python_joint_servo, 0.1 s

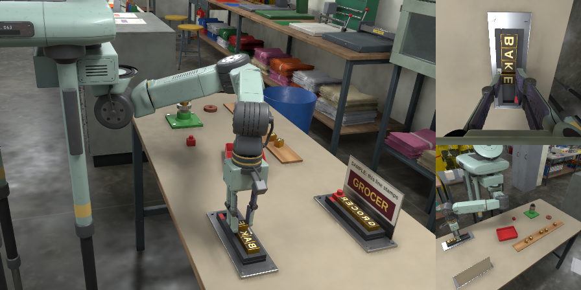R joints 16 109 88 97 71 90 -22, 435 -470 60, 0 0 -100, -100 1 0, 28. Torso joints 562. Base. Camera 88 -1181 612, 33 84 -42, 94 -34 5
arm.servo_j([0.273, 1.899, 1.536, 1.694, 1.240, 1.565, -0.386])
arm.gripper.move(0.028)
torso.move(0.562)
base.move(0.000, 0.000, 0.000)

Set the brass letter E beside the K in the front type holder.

arm.servo_j([0.274, 1.895, 1.541, 1.700, 1.244, 1.559, -0.391])
arm.gripper.move(0.019)
